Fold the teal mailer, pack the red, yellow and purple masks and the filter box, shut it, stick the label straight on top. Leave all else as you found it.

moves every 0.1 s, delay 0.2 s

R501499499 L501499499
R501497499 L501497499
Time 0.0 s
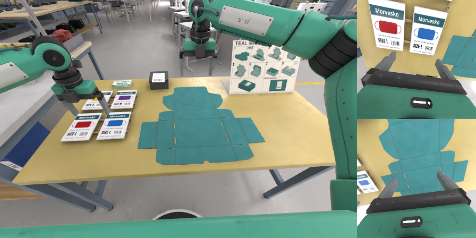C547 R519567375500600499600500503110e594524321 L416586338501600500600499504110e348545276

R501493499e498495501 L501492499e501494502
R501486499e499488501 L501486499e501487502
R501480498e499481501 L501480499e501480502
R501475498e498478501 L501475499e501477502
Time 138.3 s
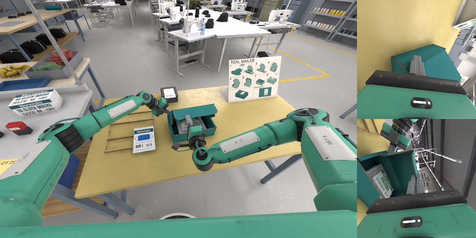C547 R510609355479499598500400499003e609582316 L491643395573567513566426511000e397594313

R500510500498500500508
R500511500
R500510499499500500508
R500510499
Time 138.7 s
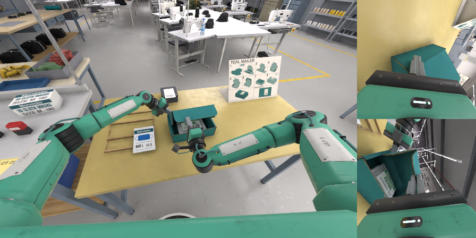C547 R510612354479499598500400499005e609584316 L491643395573567513566426511000e397594313

R500509500
R500506500499500499508
hold
hold
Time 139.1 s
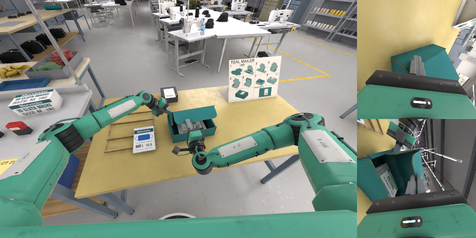C547 R510615354479498598501400499007e608586315 L491643395573567513566426511000e397594313

R500504500499500500509
R500507500e497500501
R500508500
R500507501
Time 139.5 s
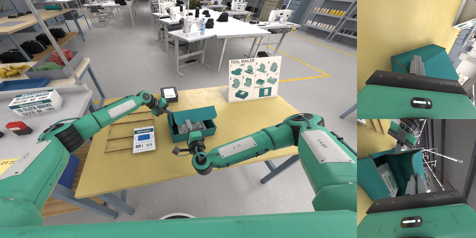C547 R510617354479499598500400499008e608586315 L491643395573567513566426511000e397594313

R500510501499500499509
R500512501
R500513500
R500512500499500500509
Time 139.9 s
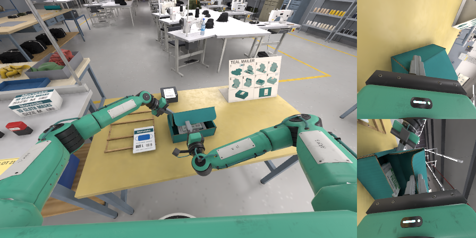C547 R510619354479499598500400499010e608587315 L491643395573567513566426511000e397594313

R500508500
hold
hold
hold
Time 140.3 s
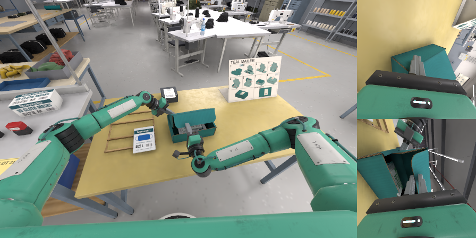C547 R510623354479499598500400499011e607590314 L491643395573567513566426511000e397594313

R500511500493501498511
R500520500487501497523e499499501
R500525500484500496500e500496502
R500526500482500496513
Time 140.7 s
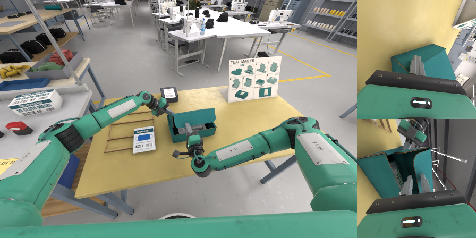C547 R510626354479505598499400505032e607590314 L491643395573567513566426511000e397594313

R500526499480500496500
R500525498480500495508
R501521495480500495500e501490503
R501518493481500496500e500489504
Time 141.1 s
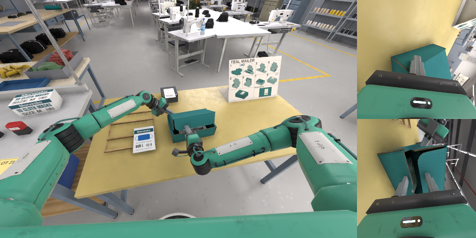C547 R510635354480527594495404526048e608588315 L491643395573567513566426511000e397594313

R501515491485500497500
R502511490489500498503
R504499488493500498500
R506487488496500498500
